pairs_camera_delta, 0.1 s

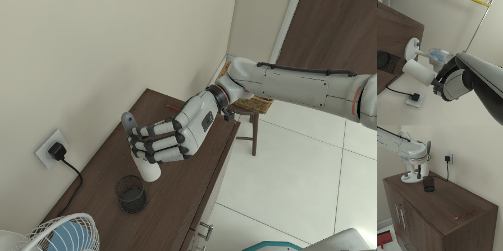R -112 40 621, -96 16 23, -3 75 -66, 16, tips 23 47 176, 30 85 178, 6 84 178, -17 84 173, -39 82 155. Camera 797, 3 -60 -80

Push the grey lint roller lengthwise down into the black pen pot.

position x=-22 y=+27 z=-6 rotation rx=+5.3 ry=-9.5 rz=+0.5 grip=-15 thumb thumb_x=+0 thumb_y=+27 thumb_z=-9 index index_x=-1 index_y=-18 index_z=-6 middle middle_x=+1 middle_y=-9 middle_z=-3 ring ring_x=+0 ring_y=-4 ring_z=-1 little little_x=+0 little_y=+0 little_z=+0
